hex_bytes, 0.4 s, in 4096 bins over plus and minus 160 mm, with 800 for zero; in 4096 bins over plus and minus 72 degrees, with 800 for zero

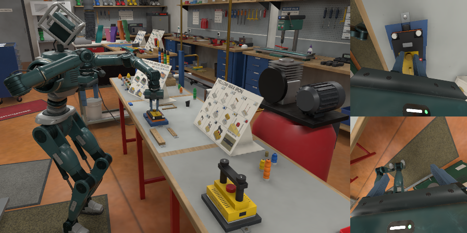R -408 391 1260, 0 100 0, -18 0 -98, 110. L -131 555 1580, -3 100 2, 100 3 -1, 24. Base. Camera 622, 0 36 93, 100 1 0

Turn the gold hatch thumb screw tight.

8008008008008008000007FE8097FC80A7EB551FF3800800800
